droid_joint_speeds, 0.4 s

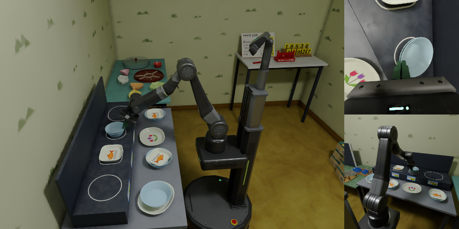R joints 1 35 85 -7 36 -75, 652 -87 157, 42 -7 -90, 89 -17 43, 2. Torso joints 410. Base. Camera 439 1198 1055, -7 -84 -54, -100 8 -1

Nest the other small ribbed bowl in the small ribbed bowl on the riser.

[0.00, 0.00, 0.00, 0.00, 0.00, 0.00, 0.88, 0.000, 0.000, 0.000, 0.000]
